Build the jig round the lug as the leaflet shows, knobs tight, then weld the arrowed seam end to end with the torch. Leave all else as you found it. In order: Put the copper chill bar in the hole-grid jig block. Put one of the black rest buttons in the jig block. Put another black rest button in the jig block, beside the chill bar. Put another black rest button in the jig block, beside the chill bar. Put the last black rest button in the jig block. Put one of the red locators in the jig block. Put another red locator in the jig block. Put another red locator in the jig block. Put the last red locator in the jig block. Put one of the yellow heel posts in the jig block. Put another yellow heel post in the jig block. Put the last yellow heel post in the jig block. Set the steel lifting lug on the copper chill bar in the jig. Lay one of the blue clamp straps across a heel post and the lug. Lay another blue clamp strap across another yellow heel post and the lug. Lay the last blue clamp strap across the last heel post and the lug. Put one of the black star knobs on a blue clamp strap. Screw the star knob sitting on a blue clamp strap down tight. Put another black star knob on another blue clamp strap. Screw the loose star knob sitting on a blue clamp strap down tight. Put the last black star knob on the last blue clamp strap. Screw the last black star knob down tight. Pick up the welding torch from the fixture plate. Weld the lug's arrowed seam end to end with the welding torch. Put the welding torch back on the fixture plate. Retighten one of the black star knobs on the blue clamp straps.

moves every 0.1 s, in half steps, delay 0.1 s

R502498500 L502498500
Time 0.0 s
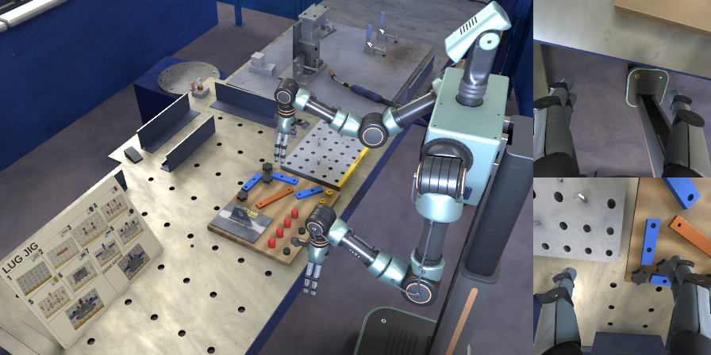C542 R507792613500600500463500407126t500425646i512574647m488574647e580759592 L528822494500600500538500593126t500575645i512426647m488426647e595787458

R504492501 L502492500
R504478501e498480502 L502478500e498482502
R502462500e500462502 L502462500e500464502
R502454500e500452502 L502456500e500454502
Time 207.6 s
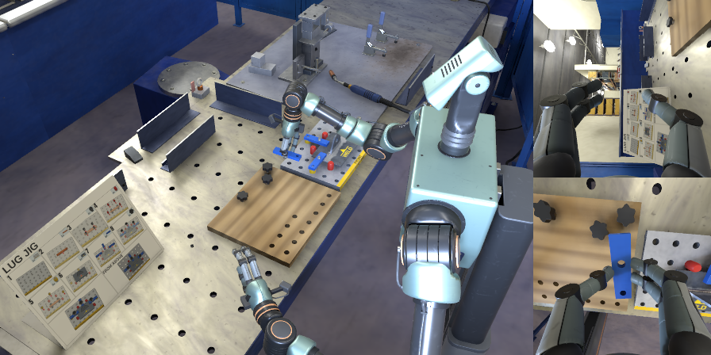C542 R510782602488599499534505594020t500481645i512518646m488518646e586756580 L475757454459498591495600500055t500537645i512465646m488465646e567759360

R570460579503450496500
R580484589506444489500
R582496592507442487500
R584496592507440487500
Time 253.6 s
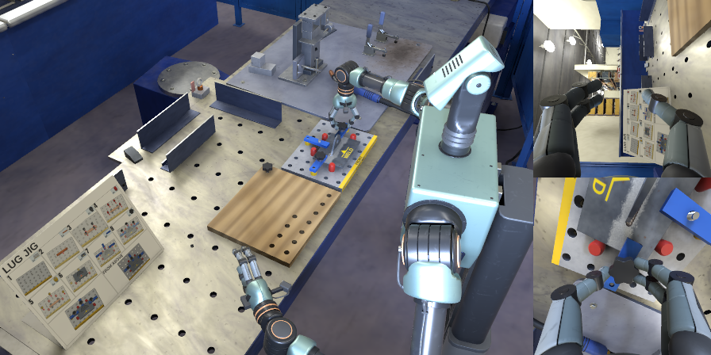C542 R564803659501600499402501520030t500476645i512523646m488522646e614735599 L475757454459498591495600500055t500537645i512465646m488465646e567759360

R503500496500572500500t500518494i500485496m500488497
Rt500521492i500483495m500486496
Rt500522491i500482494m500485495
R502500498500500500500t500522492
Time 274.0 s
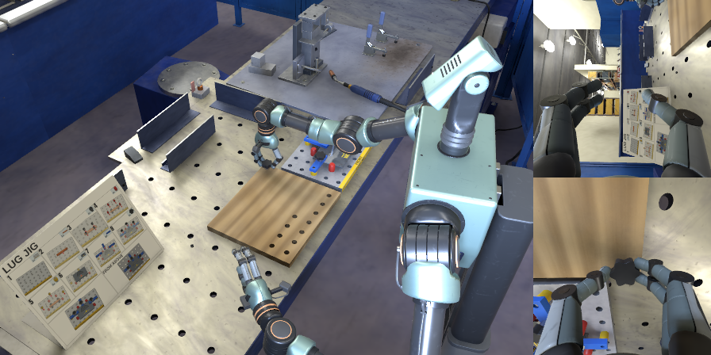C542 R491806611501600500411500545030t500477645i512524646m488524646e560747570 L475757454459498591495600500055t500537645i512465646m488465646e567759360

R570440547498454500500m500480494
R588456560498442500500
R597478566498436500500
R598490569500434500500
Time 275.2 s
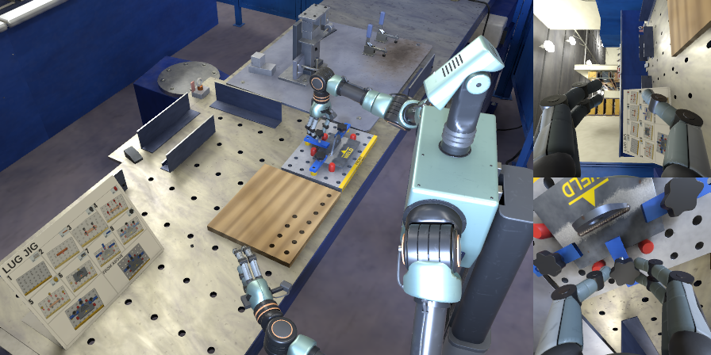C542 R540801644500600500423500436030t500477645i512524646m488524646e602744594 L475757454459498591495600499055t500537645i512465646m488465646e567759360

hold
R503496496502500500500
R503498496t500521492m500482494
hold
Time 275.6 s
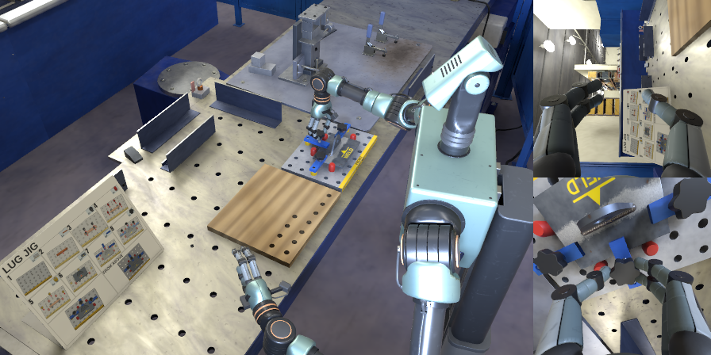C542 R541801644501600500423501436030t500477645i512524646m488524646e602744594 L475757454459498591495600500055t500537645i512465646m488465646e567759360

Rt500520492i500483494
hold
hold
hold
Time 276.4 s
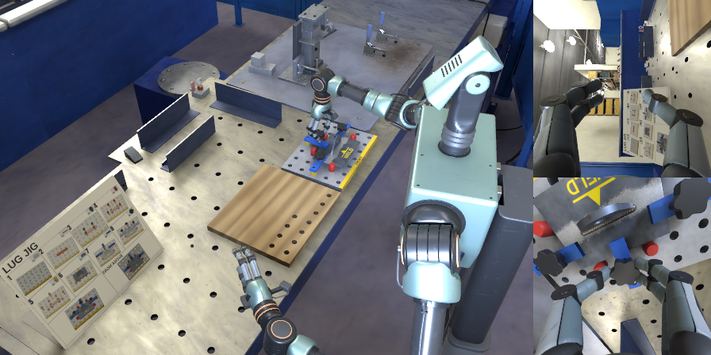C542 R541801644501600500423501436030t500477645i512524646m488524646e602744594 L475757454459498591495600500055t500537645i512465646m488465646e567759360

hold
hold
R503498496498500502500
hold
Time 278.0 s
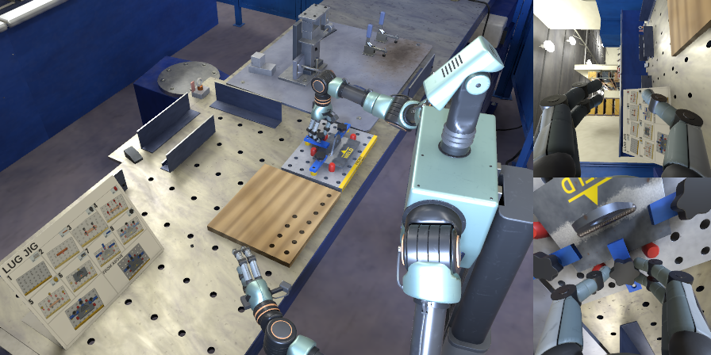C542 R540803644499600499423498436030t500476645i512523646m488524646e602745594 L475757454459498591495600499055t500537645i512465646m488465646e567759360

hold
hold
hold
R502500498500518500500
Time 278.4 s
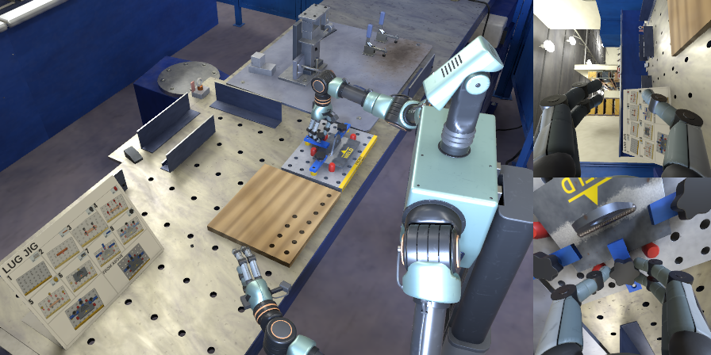C542 R540803644499600499423499436030t500476645i512523646m488524646e602745594 L475757454459498591495600500055t500537645i512465646m488465646e567759360

R503500496500542500500
R503500496500574500500
R503500496498600500500
R503500496498612500500
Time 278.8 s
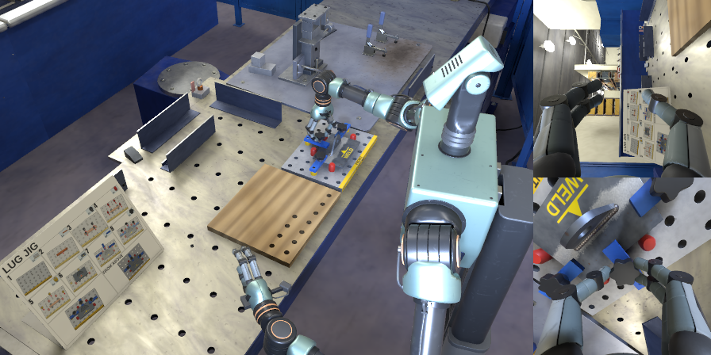C542 R541803644499600499402499479030t500476645i512523646m488524646e603745594 L475757454459498591495600499055t500537645i512465646m488465646e567759360

R503500496498616498500
R501500496498616498500
R500500498498618498500
R500500498498618500500
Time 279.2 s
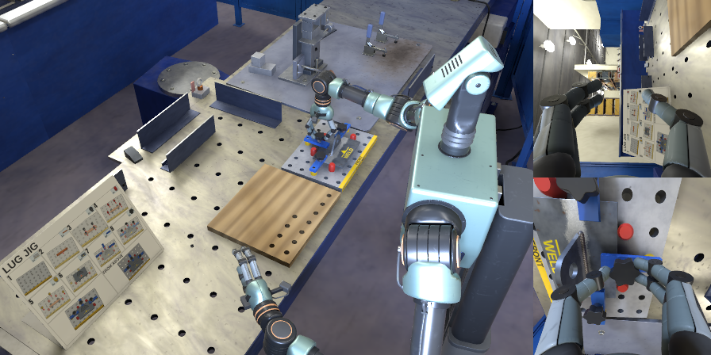C542 R540803643499600499420500559030t500476645i512523646m488524646e603745594 L475757454459498591495600500055t500537645i512465646m488465646e567759360

R500500498498614500500
R500500498498616498500t500522492i500483494m500482494
R500500500498608498500
R502500500498570500500
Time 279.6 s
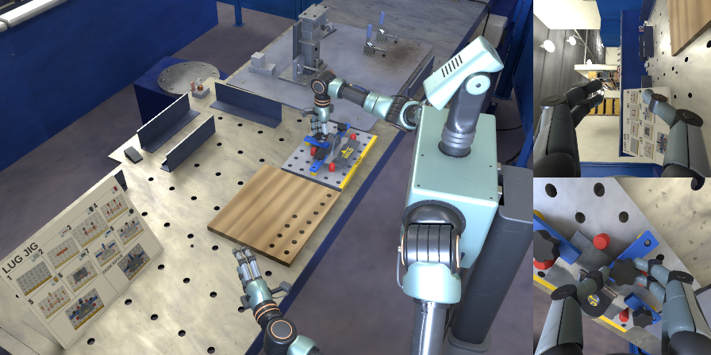C542 R540803643499600499487501599030t500476645i512523646m488523646e602745593 L475757454459498591495600500055t500537645i512465646m488465646e567759360

R502500498500528500500
hold
hold
Rt500517494i500487496m500487496
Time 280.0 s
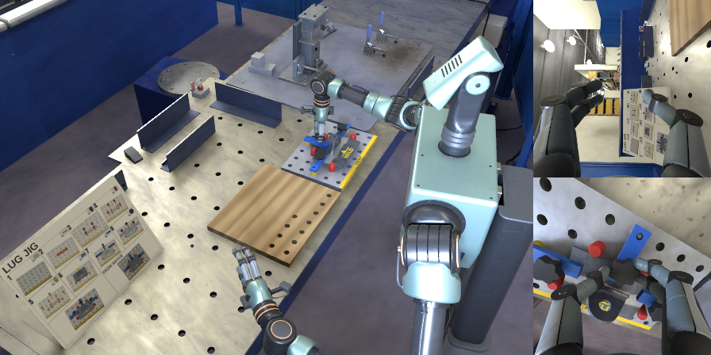C542 R540803643499600499500501600030t500476645i512523646m488523646e602745593 L475757454459498591495600500055t500537645i512465646m488465646e567759360

Rt500506498i500496499m500495499
Rt500499500i500501500m500501500
Rt500498500i500502500m500502500
Rt500497500i500503500m500503500
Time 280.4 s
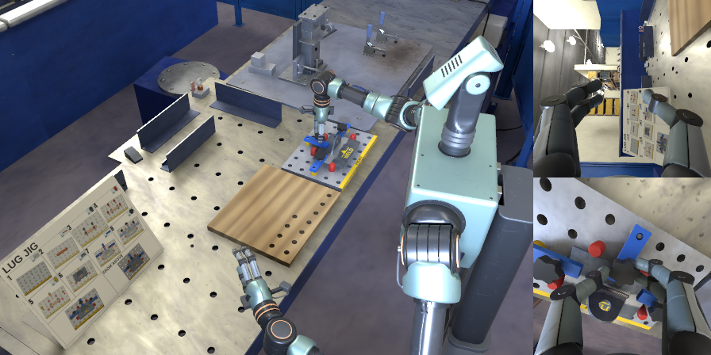C542 R540803643499600499500501600034t500474645i512525646m488525646e602745593 L475757454459498591495600500055t500537645i512465646m488465646e567759360

Rt500496500i500504500m500504500
Rt500487500i500513500m500512500
R502498500i500513500m500512500
hold
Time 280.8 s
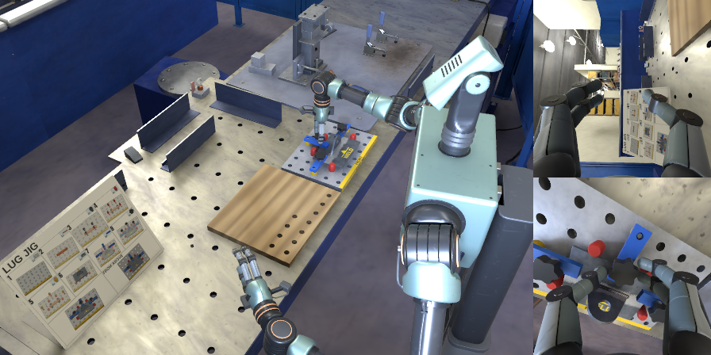C542 R540804643499600499500501600053t500464645i512534646m488534646e602745593 L475757454459498591495600499055t500537645i512465646m488465646e567759360

hold
hold
hold
R500496500
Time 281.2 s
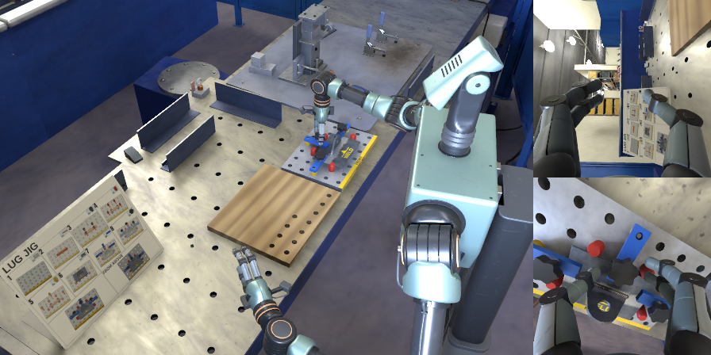C542 R540804643499600499500501600061t500460645i512539646m488538646e602745593 L475757454459498591495600499055t500537645i512465646m488465646e567759360

R493496513
R484498527502500498500
R479498535
R476498536
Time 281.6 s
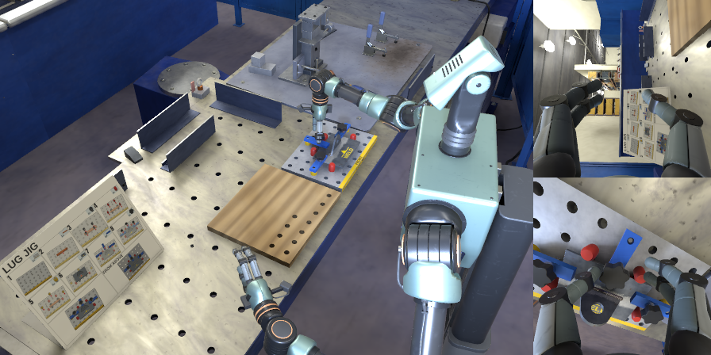C542 R537804648500600499500501600063t500459645i512539646m488538646e594744593 L475757454459498591495600499055t500537645i512465646m488465646e567759360

R484498538
R492498539
R509498536t500506500
R524500533t500507500
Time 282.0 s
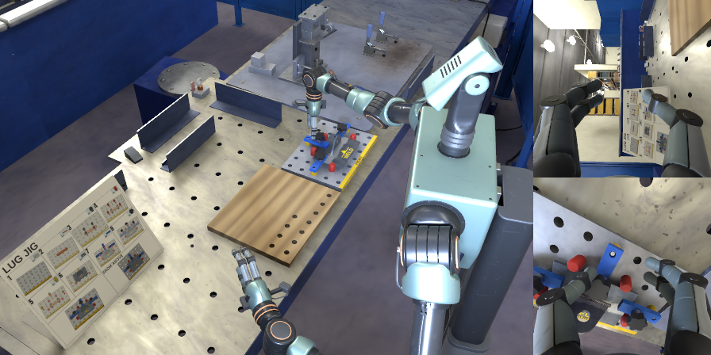C542 R534804655499600499500501600066t500456645i512539646m488538646e584738593 L474757454459498591495600500055t500537645i512465646m488465646e567759360

R538500526t500507500i500500501
R550500516t500506500
R553500502
R549500491t500496501
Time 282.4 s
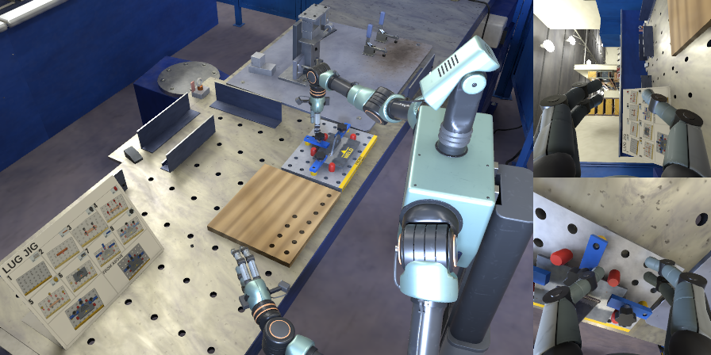C542 R540804659500600500501500600055t500467645i512539647m488538646e588738595 L474757455459498591495600499055t500537645i512465646m488465646e567758359

R539500477t500494501
R525500468t500492501
R510500461t500492501
R496500458t500491500
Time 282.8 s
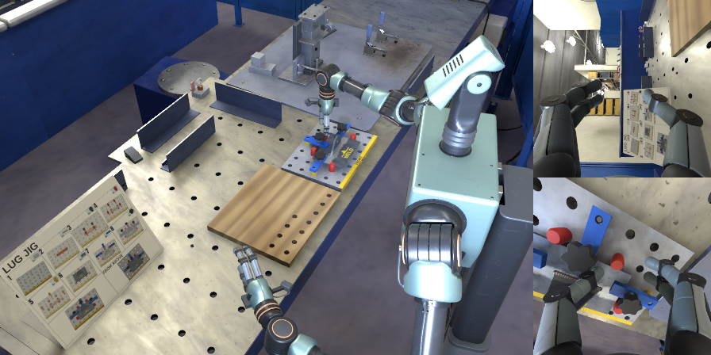C542 R546804655500600500500500600057t500465646i512539647m488538646e599741596 L475757454459498591495600499055t500537645i512465646m488465646e567759360

R481500462t500491500
R469498471
R461498482t500494500
R458498494t500499500
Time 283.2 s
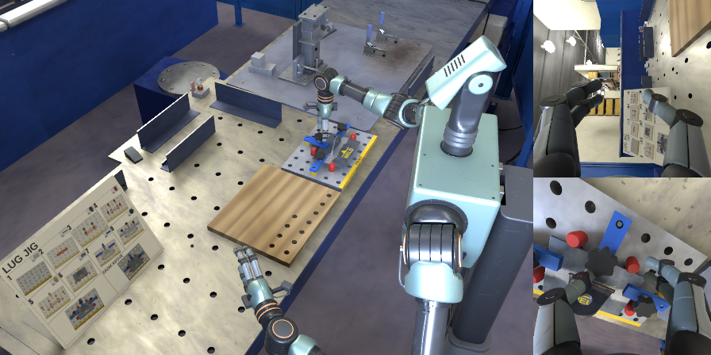C542 R542804649500600500499500600068t500454646i512539647m488538646e598744594 L475757454459498591495600500055t500537645i512465646m488465646e567759360

R462498507t500502500
R468498516t500505500
R480498527t500507500
R493496533t500508500
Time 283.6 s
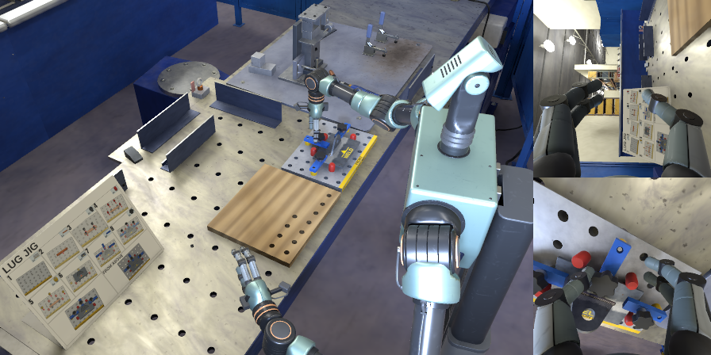C542 R534804652500600499499501600069t500452646i512539647m488538646e588742593 L474757454459498591495600500055t500537645i512465646m488465646e567759360

R507496534t500510500
R522498531t500510500
R538498526t500510499
R548498516t500507499
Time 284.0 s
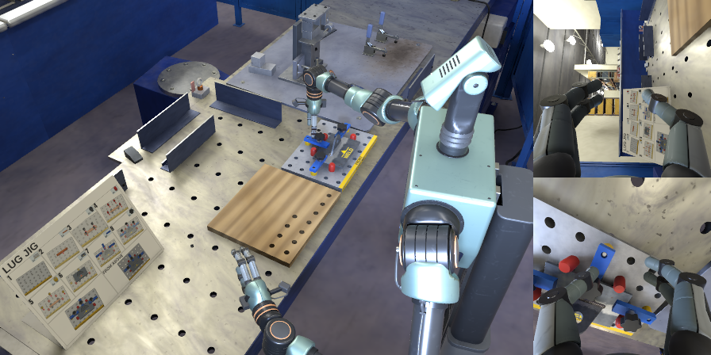C542 R535804658499600500501500600059t500463645i512539647m488538646e584737594 L474757454459498591495600500055t500537645i512465646m488465646e567759359

R553500502
R547500491t500497501
R535500478t500494501
R525500468t500493501
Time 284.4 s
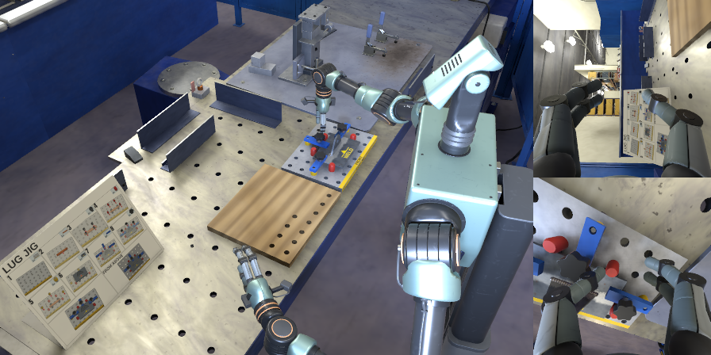C542 R545804658500600500500500600055t500467645i512539647m488538646e594740596 L475757454459498591495600499055t500537645i512465646m488465646e567759360

R510500461t500492501
R496500460t500491501
R481500464t500490501
R469498471t500491500
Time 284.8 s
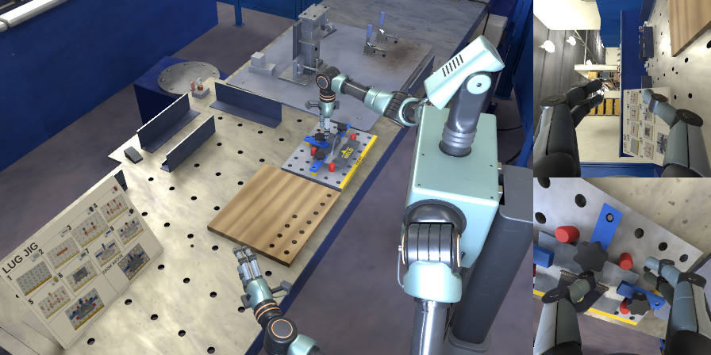C542 R546804651501600500499500600060t500462646i512539647m488538646e601743595 L475757454459498591495600499055t500537645i512465646m488465646e567759360

R459498482t500493500
R456498493
R462498507500502500500t500502500
R468498516t500504500
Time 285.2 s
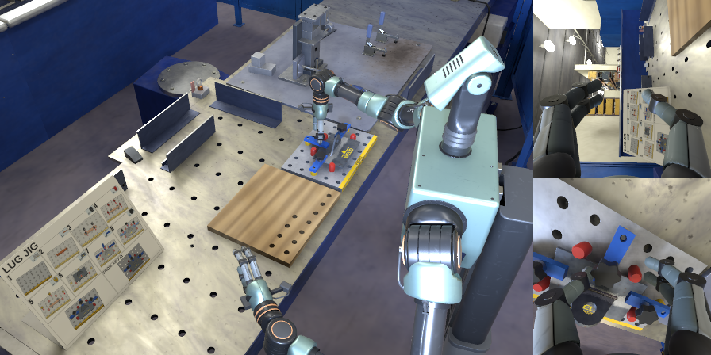C542 R537805649500600499499501600069t500452645i512539647m488538646e593744593 L474757454459498591495600500055t500537645i512465646m488465646e567759360

R480498527t500506500
R491496533t500508500
R507496534t500509500
R522498533t500510500
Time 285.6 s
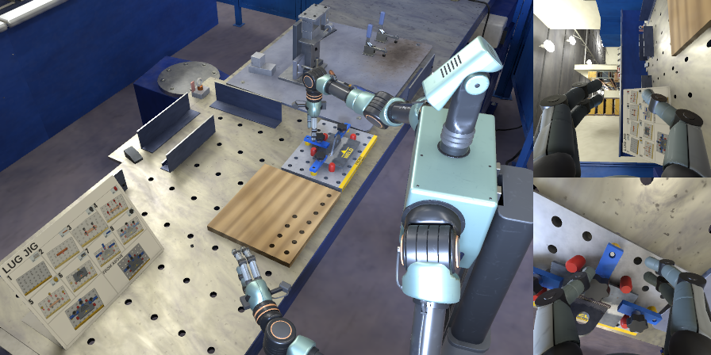C542 R534805655500600499500501600067t500454646i512539647m488538646e583738593 L474757454459498591495600500055t500537645i512465646m488465646e567759360

R536498525t500510499
R547498518t500508499
R552500504
R547500491t500497501
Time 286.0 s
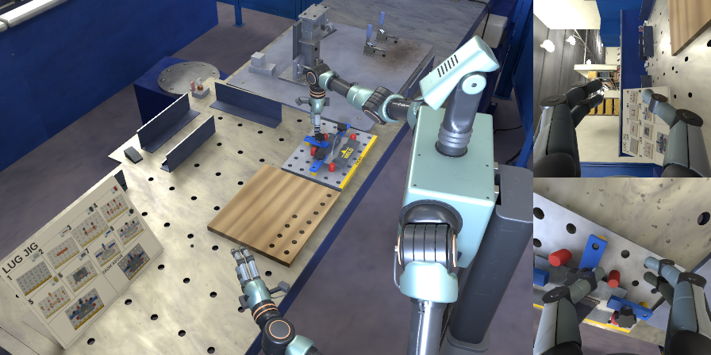C542 R540805659500600499501501600054t500468644i512539647m488538646e587738595 L474757454459498591495600499055t500537645i512465646m488465646e567758359

R537500477t500494501
R527500469t500493501
R510500461t500492501
R496500460t500491501
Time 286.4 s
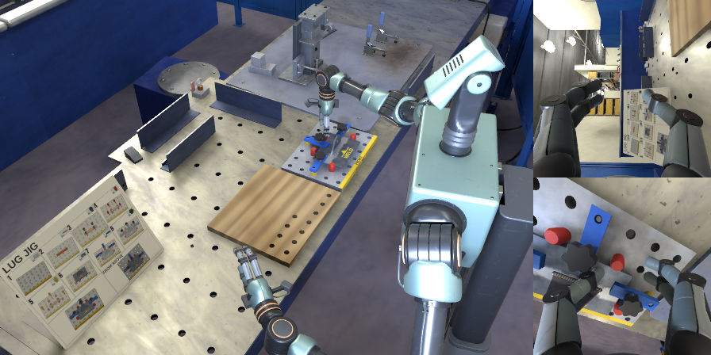C542 R546805655500600500500500600056t500466645i512539647m488538646e599742595 L475757454459498591495600499055t500537645i512465646m488465646e567759360

R481498464t500491501
R469498471t500492501
R459498482t500494500
R456498493
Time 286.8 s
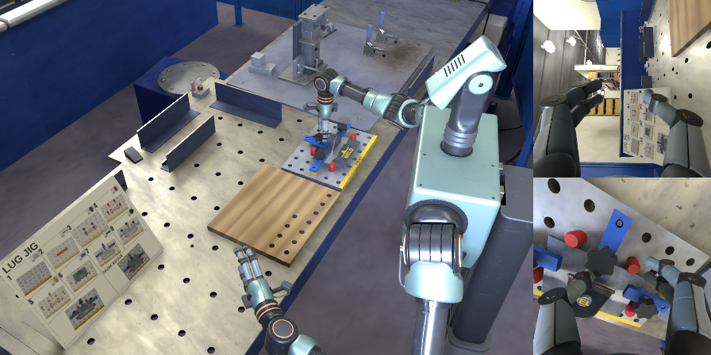C542 R542805649500600499499501600067t500454646i512539647m488538646e598744594 L475757454459498591495600500055t500537645i512465646m488465646e567759360

R462498507t500502500
R470498518t500504500
R480496529t500506500
R491496535t500508500
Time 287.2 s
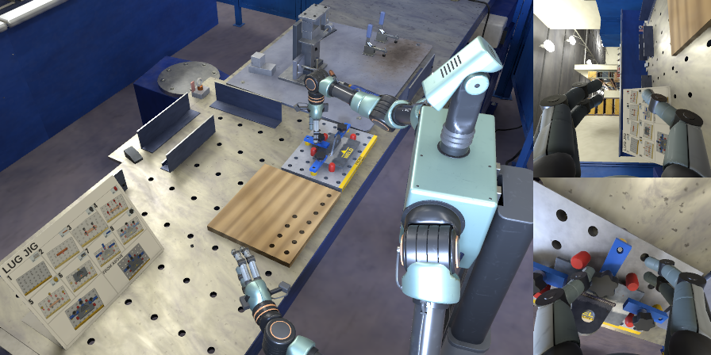C542 R534805652500600499500501600069t500453646i512539647m488538646e587741593 L474757454459498591495600500055t500537645i512465646m488465646e567759360

R508498532t500509499
R522498531t500510499
R536498524t500509499
R547498518t500507500
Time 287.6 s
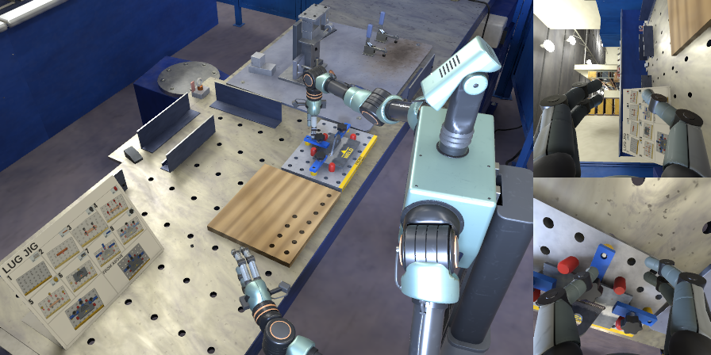C542 R535805658499600500501500600059t500463645i512539647m488538646e583737594 L474757454459498591495600500055t500537645i512465646m488465646e567759359

R550500516t500502500
R542500515t500497501
R539498500t500495501
R533498476t500495501
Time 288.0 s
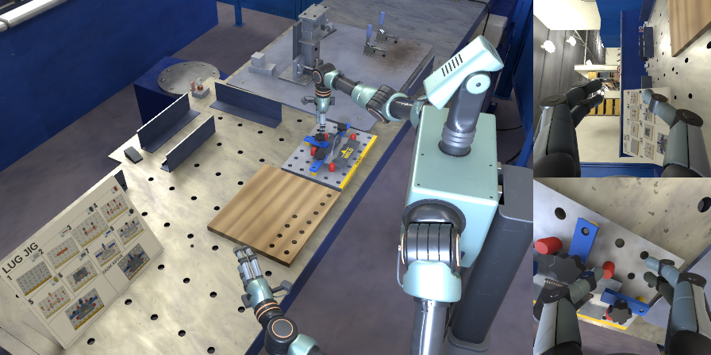C542 R544805661500600499500501600058t500464645i512539647m488539646e589737596 L475757454459498591495600499055t500537645i512465646m488465646e567759360

R527498458t500496500
R516498448
R500498447
R485496450t500499500
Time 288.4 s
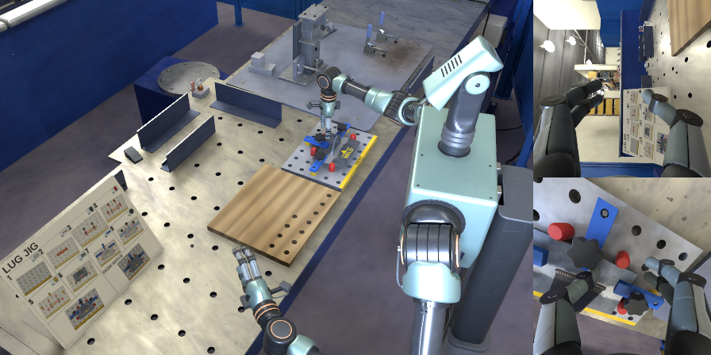C542 R547805652500600500500500600061t500460645i512539647m488539646e603743595 L475757454459498591495600499055t500537645i512465646m488465646e567759360

R467496453
R459496459
R470496476
R490496490
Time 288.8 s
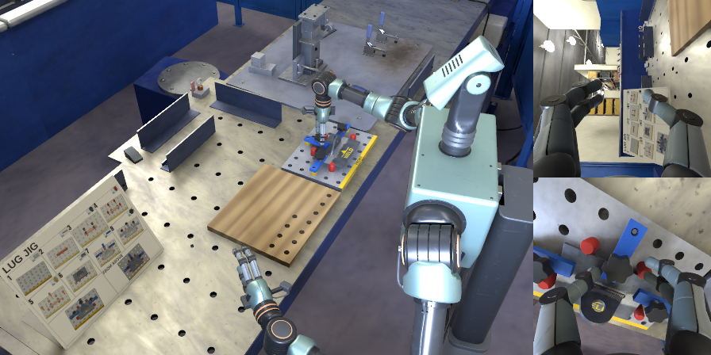C542 R540805644500600500500500600062t500460645i512539647m488539646e601746593 L475757454459498591495600499055t500537645i512465646m488465646e567759360

hold
hold
hold
hold
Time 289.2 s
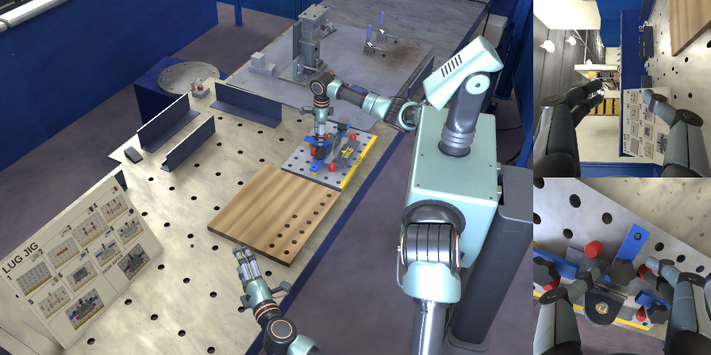C542 R540805644500600499500501600062t500460645i512539647m488539646e601746593 L475757454459498591495600499055t500537645i512465646m488465646e567759360

hold
hold
R500498498
R500498498
